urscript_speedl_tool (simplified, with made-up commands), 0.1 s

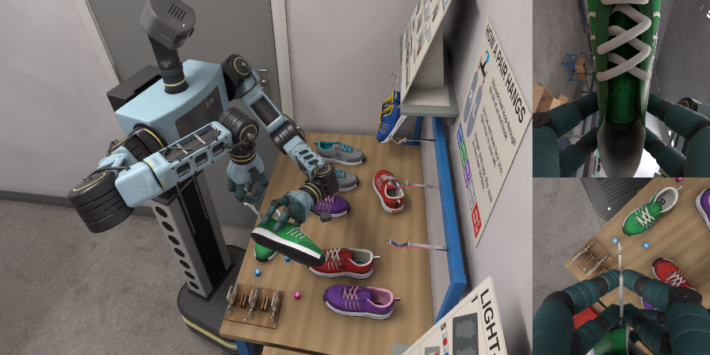R -121 679 682, -4 100 8, 82 -1 58, 0, tips 19 -6 130, 19 6 130, -19 6 131, -19 -6 130. L -68 717 591, -66 -2 -75, 2 -100 0, 30, tips 19 24 129, 19 -22 129, -19 -23 129, -19 22 129. Base. Camera 1835, -8 67 73, 99 12 0

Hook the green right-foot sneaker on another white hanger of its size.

right: speedl(in_tool([0.000, 0.000, 0.000, 0.00, 0.00, 0.00]), a=5)
right: rq_move(254)
right: set_thumb([0.000, -0.001, 0.010])
right: set_index([0.000, 0.000, 0.000])
right: set_middle([0.000, 0.000, 0.000])
right: set_ring([0.000, 0.012, -0.012])
left: speedl(in_tool([-0.001, -0.035, 0.003, 0.00, 0.00, 0.00]), a=5)
left: rq_move(220)
left: set_thumb([0.000, 0.000, 0.000])
left: set_index([0.000, 0.000, 0.000])
left: set_middle([0.000, 0.000, 0.000])
left: set_ring([0.000, 0.000, 0.000])
set_base([0.000, 0.000, 0.00])
